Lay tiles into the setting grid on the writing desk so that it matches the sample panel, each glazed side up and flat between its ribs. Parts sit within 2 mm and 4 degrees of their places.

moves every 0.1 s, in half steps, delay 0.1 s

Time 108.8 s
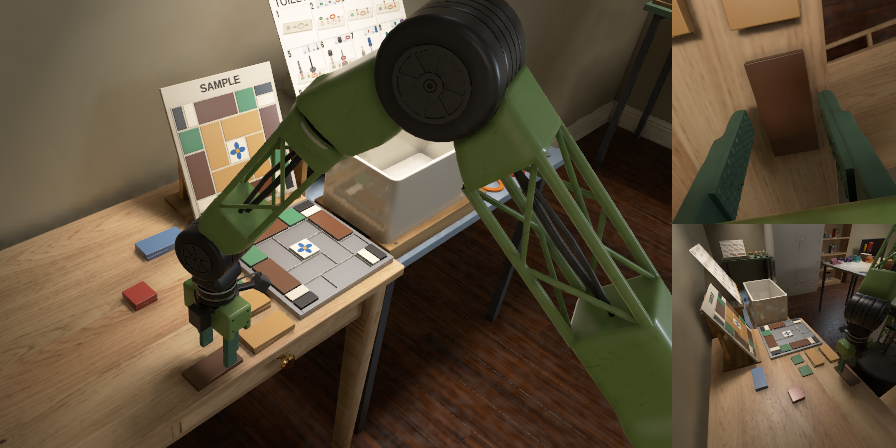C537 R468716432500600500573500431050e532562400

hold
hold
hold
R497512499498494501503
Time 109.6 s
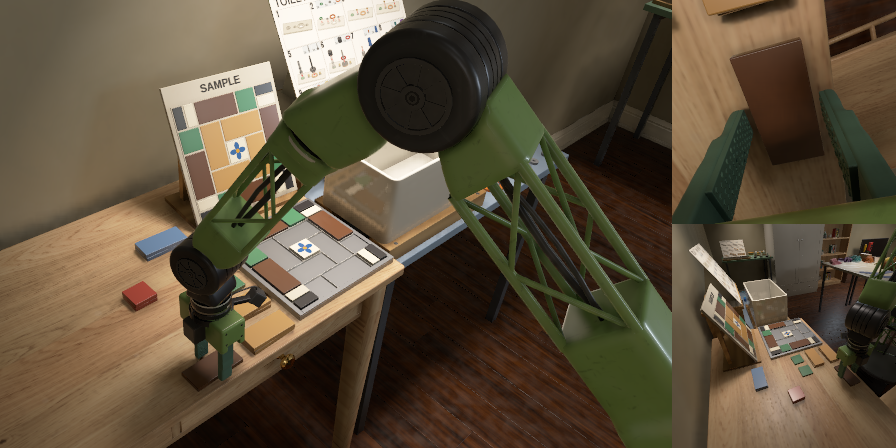C537 R467721431500600500573500431053e529565401

hold
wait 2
R500500500500500500482
hold
hold
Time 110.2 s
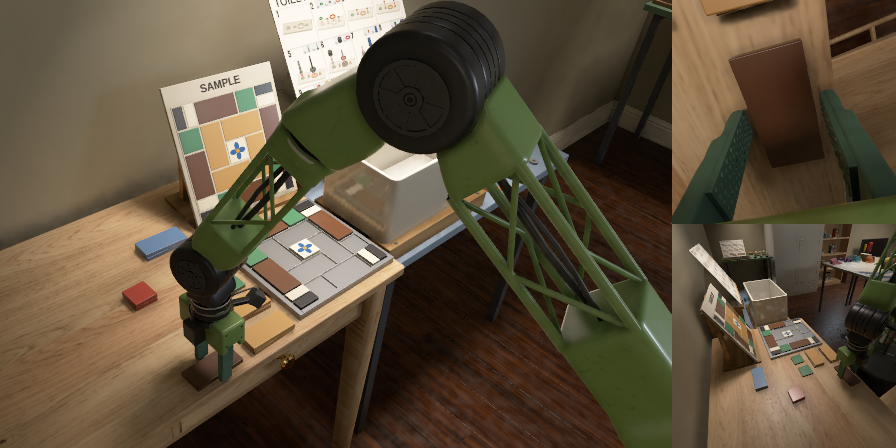C537 R467722431500600500573500431053e529566401

hold
hold
hold
R500498500
R500482500
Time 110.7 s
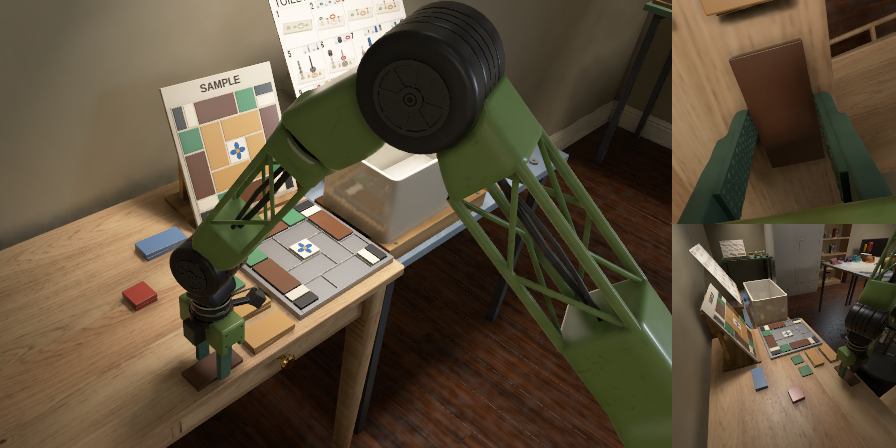C537 R467722431500600500573500431045e529566401

R502464503
R514452517
R531454535
R557466563
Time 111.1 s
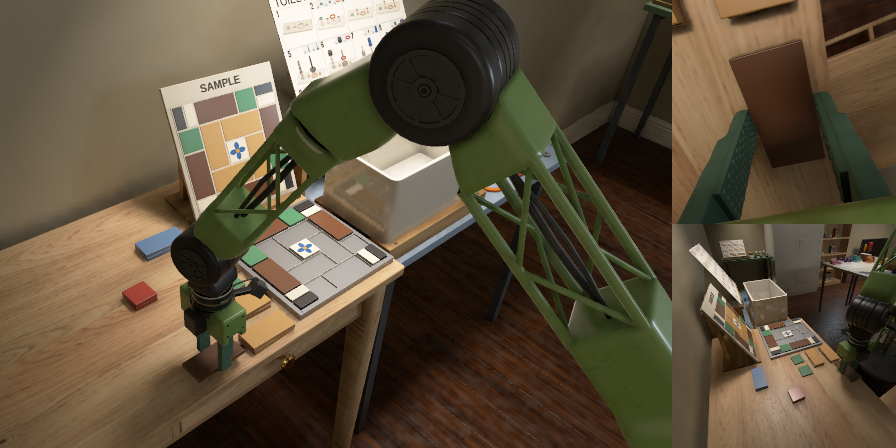C537 R468716432500600500573500431045e533562400

R576478584500502500500
R585490595
R585496595
R585498595
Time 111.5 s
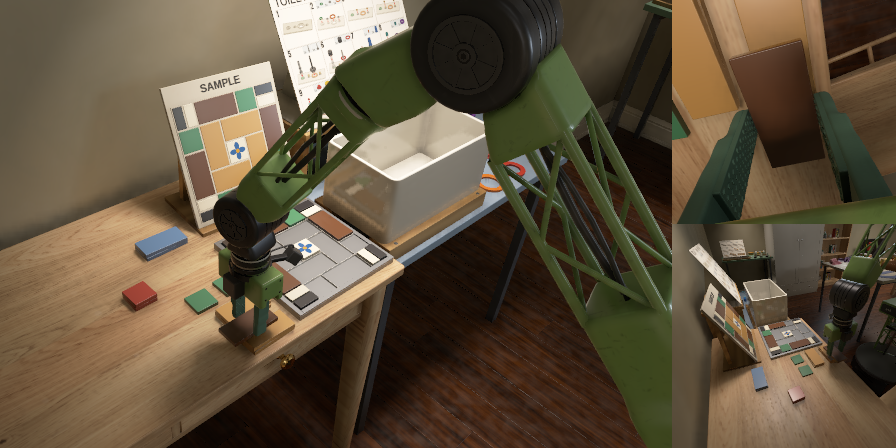C537 R483710449500600499572500431045e544557410

R585500595500502500500
R584500593
R585502595
R585502595502502499500
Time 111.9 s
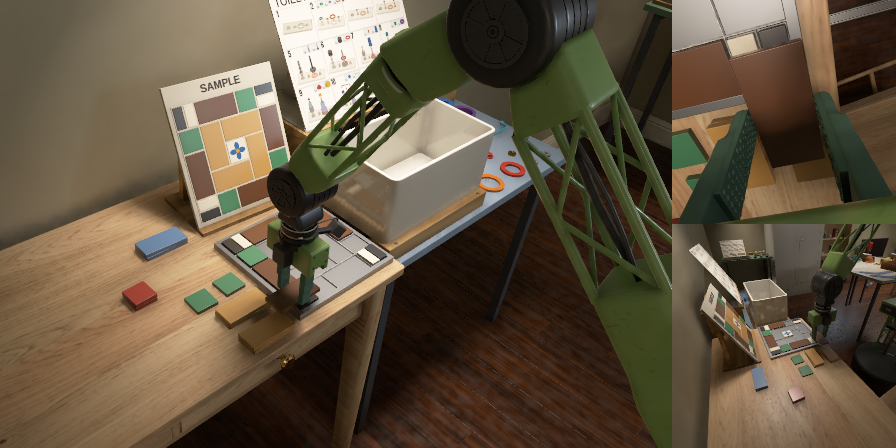C537 R501710469499600499572500430045e555556423

R584504593
R576510584
R565518572
R545520549
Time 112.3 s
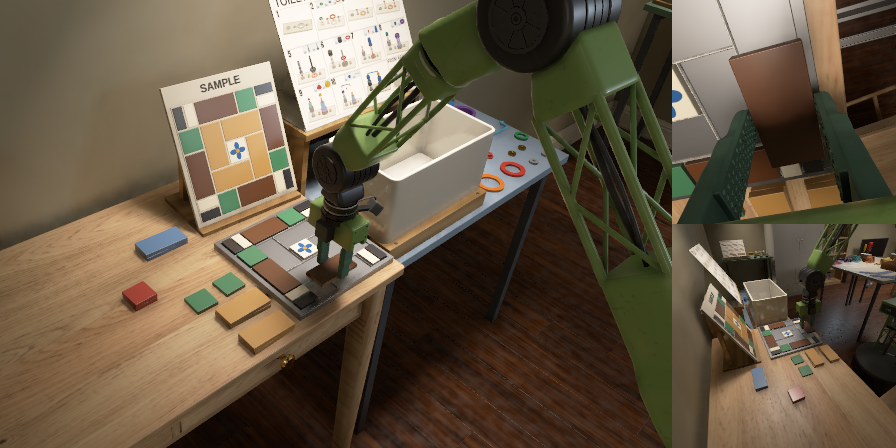C537 R519712489500600500571500429045e565558435

R525516527
R508510509
R502504503
hold
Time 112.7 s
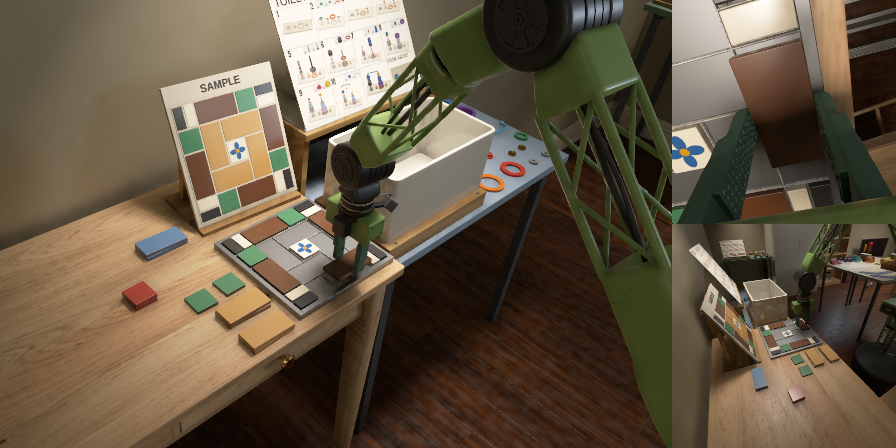C537 R525715496500600500571500430045e568560441

hold
R499510498
R499518498
R500520500
